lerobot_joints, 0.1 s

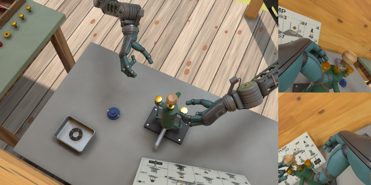R joints 6 29 -27 141 5 -64 98, 475 -61 274, 42 79 -45, 88 -47 1, 70, tips 15 4 124, 24 89 125, 6 90 125, -10 40 66. L joints 29 53 -35 104 96 -36 33, 565 146 232, -7 -88 -46, -100 8 -1, 37, tips 15 -21 125, 24 -73 126, 6 -74 125, -10 -41 66. Torso joints 333. Base. Camera 984 139 1174, -41 -17 -90, -34 94 -3
{"right_j1.pos": 5.8, "right_j2.pos": 28.6, "right_j3.pos": -27.1, "right_j4.pos": 140.8, "right_j5.pos": 5.4, "right_j6.pos": -63.9, "right_j7.pos": 98.5, "right_grip.pos": 73, "right_thumb_x.pos": 15.2, "right_thumb_y.pos": 3.9, "right_thumb_z.pos": 124.1, "right_index_x.pos": 24.0, "right_index_y.pos": 88.8, "right_index_z.pos": 125.1, "right_middle_x.pos": 6.4, "right_middle_y.pos": 89.7, "right_middle_z.pos": 124.9, "right_ring_x.pos": -10.2, "right_ring_y.pos": 40.0, "right_ring_z.pos": 66.0, "left_j1.pos": 29.1, "left_j2.pos": 53.2, "left_j3.pos": -34.5, "left_j4.pos": 104.4, "left_j5.pos": 95.6, "left_j6.pos": -36.1, "left_j7.pos": 33.1, "left_grip.pos": 39, "left_thumb_x.pos": 15.1, "left_thumb_y.pos": -21.3, "left_thumb_z.pos": 124.6, "left_index_x.pos": 24.2, "left_index_y.pos": -73.2, "left_index_z.pos": 126.0, "left_middle_x.pos": 6.3, "left_middle_y.pos": -74.3, "left_middle_z.pos": 125.4, "left_ring_x.pos": -9.9, "left_ring_y.pos": -40.7, "left_ring_z.pos": 65.8, "t1.pos": 332.7, "forward.pos": 0.0, "left.pos": 0.0, "turn_left.pos": 0.0}

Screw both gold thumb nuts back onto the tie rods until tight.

{"right_j1.pos": 5.7, "right_j2.pos": 28.6, "right_j3.pos": -27.1, "right_j4.pos": 140.9, "right_j5.pos": 5.3, "right_j6.pos": -63.9, "right_j7.pos": 98.5, "right_grip.pos": 73, "right_thumb_x.pos": 15.4, "right_thumb_y.pos": 3.8, "right_thumb_z.pos": 123.9, "right_index_x.pos": 24.0, "right_index_y.pos": 89.0, "right_index_z.pos": 125.1, "right_middle_x.pos": 6.4, "right_middle_y.pos": 90.0, "right_middle_z.pos": 124.9, "right_ring_x.pos": -10.2, "right_ring_y.pos": 39.9, "right_ring_z.pos": 65.5, "left_j1.pos": 28.9, "left_j2.pos": 53.3, "left_j3.pos": -34.5, "left_j4.pos": 104.5, "left_j5.pos": 95.6, "left_j6.pos": -36.1, "left_j7.pos": 33.1, "left_grip.pos": 35, "left_thumb_x.pos": 15.1, "left_thumb_y.pos": -26.3, "left_thumb_z.pos": 124.6, "left_index_x.pos": 23.2, "left_index_y.pos": -71.4, "left_index_z.pos": 124.9, "left_middle_x.pos": 6.3, "left_middle_y.pos": -73.4, "left_middle_z.pos": 125.5, "left_ring_x.pos": -9.8, "left_ring_y.pos": -40.4, "left_ring_z.pos": 65.1, "t1.pos": 332.7, "forward.pos": 0.0, "left.pos": 0.0, "turn_left.pos": 0.0}
